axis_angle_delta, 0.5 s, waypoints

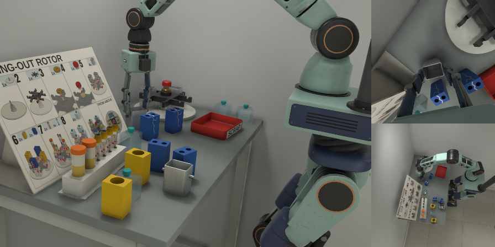R 589 42 79, 0 0 -100, -52 -85 0, 57. Base. Camera -4 1139 468, 33 -88 -33, -92 -38 9

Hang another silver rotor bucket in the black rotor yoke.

position: -1.6 -4.8 6.6; rotation: 0.02 0.01 1.00 6.4; gripper: 4.7
